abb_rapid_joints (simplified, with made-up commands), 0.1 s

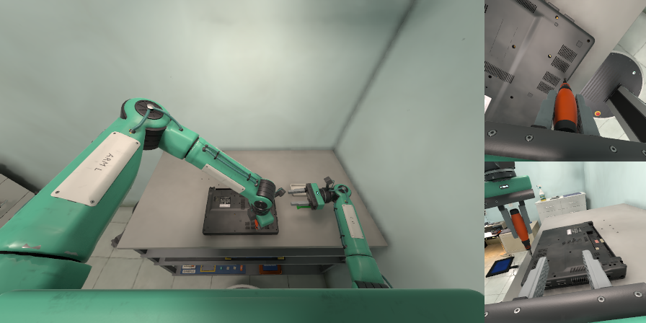R joints 10 18 6 79 -81 99 -90, 525 -229 117, -1 99 -12, 100 1 0, 50. L joints 93 0 -124 105 84 -56 -142, 411 -67 122, 0 0 -100, -92 -39 0, 26. Torso joints 767. Base. Head 0 46. Camera 136 -2 759, 69 0 -72, 0 -100 0
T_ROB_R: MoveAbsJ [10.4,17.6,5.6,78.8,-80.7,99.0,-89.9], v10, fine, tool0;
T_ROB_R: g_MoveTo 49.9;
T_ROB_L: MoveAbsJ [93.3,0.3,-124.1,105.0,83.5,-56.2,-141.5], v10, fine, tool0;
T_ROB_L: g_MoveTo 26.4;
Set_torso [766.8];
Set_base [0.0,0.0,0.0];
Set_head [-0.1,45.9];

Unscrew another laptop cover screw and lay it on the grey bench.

T_ROB_R: MoveAbsJ [10.4,17.6,5.7,79.2,-80.6,99.0,-89.6], v60, fine, tool0;
T_ROB_L: MoveAbsJ [93.8,-0.2,-124.8,104.7,84.1,-55.5,-158.7], v60, fine, tool0;
T_ROB_L: g_MoveTo 0.0;
Set_torso [765.2];
Set_base [-0.1,-0.2,0.0];
